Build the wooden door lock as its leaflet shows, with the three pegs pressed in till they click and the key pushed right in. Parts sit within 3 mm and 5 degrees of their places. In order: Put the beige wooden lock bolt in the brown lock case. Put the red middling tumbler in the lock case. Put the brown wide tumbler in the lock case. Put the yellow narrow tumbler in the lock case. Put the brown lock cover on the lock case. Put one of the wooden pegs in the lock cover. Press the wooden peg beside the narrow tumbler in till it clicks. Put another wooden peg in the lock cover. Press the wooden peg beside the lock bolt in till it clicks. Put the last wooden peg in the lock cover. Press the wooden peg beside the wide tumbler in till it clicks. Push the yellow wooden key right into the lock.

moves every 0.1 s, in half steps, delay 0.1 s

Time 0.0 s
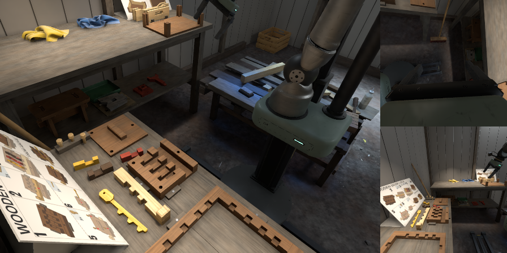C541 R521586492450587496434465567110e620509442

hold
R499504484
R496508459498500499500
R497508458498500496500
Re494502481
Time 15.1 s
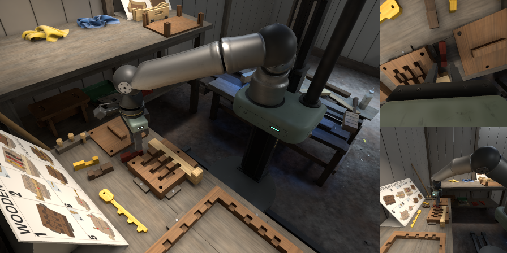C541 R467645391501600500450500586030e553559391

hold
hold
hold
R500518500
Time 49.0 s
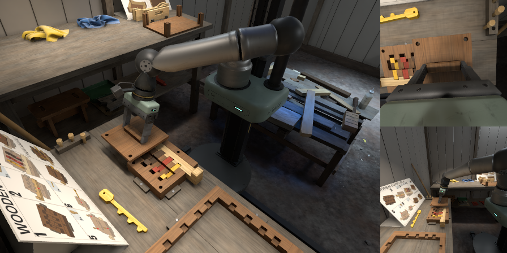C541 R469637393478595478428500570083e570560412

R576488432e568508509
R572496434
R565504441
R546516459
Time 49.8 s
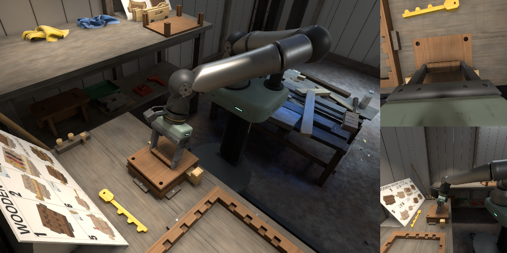C541 R489641375478595478428500570083e586565414

hold
hold
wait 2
R502502501
R500508503
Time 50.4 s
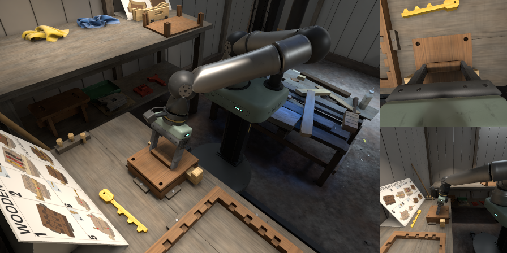C541 R489642375478595478428500570083e586565414

R499510502
R500508500
R500504500
hold
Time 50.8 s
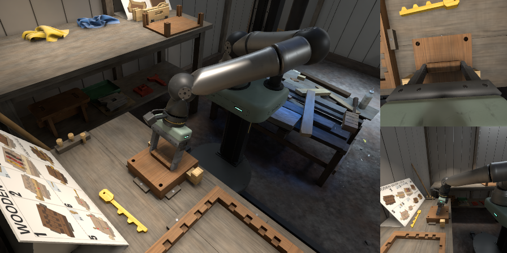C541 R489644376478595478428500570083e586566413

hold
R500500500500500500515
hold
hold
hold
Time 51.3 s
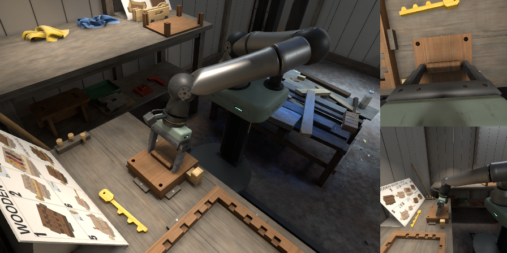C541 R488644376478595478428500570098e586566413

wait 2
R496476502
R488454506500500500460
R458458519498500499460
R429474531500502500460
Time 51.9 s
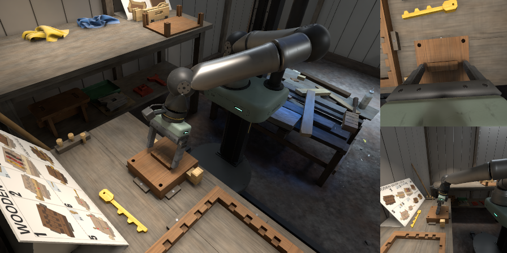C541 R484637377478595477428500570066e582562414

R413486539499504502468e431496485
R410492542e425502486
R406498544499504502500
R405500543
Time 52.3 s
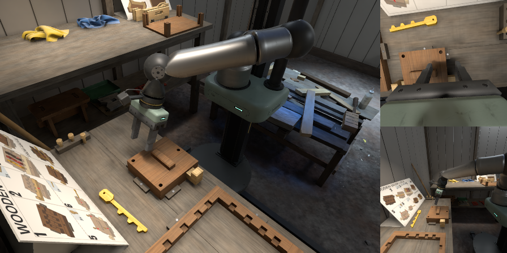C541 R467635385477595477430500571034e566562411

R405498543499504502500
R403498545499504502500
R406500544499504502500
R406502542
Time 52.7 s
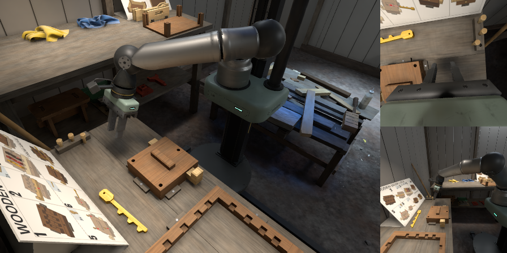C541 R445634395476594477432500573034e546562411

R410504540499502502500
R416508534497504500500
R438516523
R460524510
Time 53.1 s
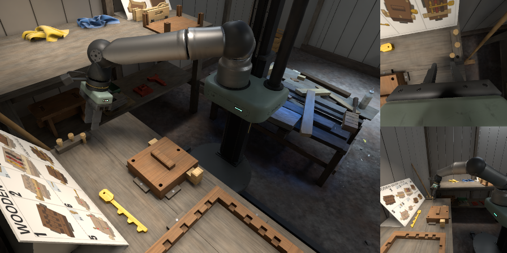C541 R426636403475594477434501575034e529566414

R482520501
R491512498
R498506499
hold
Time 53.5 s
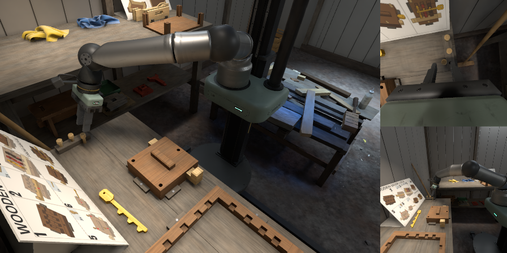C541 R422640403475594477434501575034e526568414

hold
hold
R497514498500500503500
R491528496500502503500
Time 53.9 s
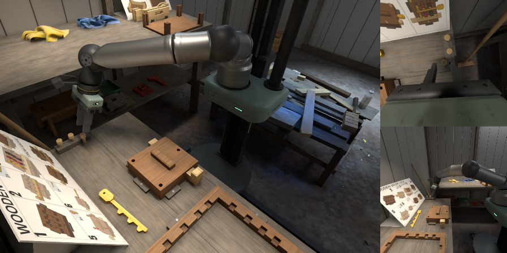C541 R422642403474594477434500575034e526569413

R492530494
R492524497
R495518496
R495514496
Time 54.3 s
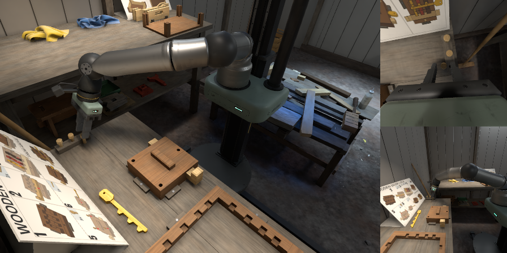C541 R420647402474594477434500575034e524572413

hold
R500502500
hold
hold
R500500500500500500466
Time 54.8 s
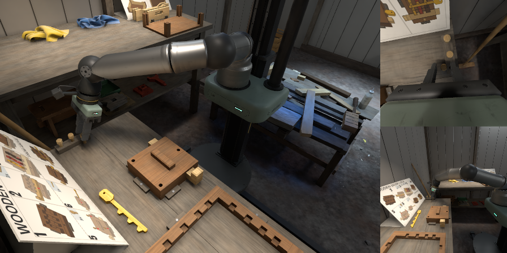C541 R420648402474594477434500575034e524573413

hold
hold
hold
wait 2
R505476496
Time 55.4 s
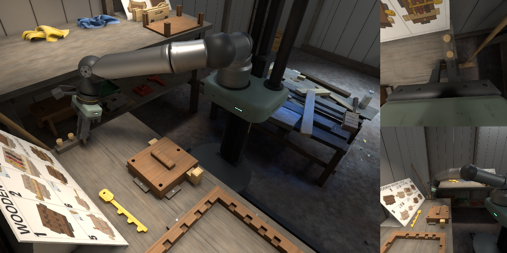C541 R420648402474594477434500575016e524573413

R514454488500498500500
R539452472500492500500e540478493
R561464456501488498500
R577472445501486498500
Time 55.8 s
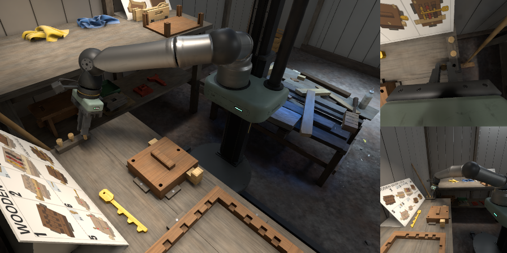C541 R426639397474594476431500573016e532568412

R579478442500486500500
R580484440500486500500
R583486440501486498500
R586488440501484498500
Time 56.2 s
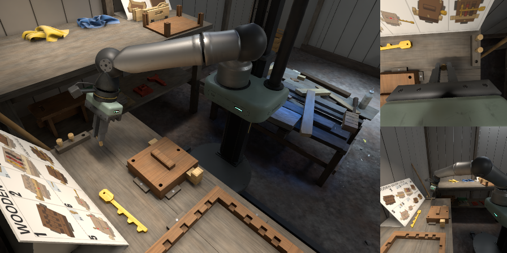C541 R446634383478594474423500564016e548564410

R585488437500484500500
R584488438500486500500
R585488437500486500500
R585490437500484500500
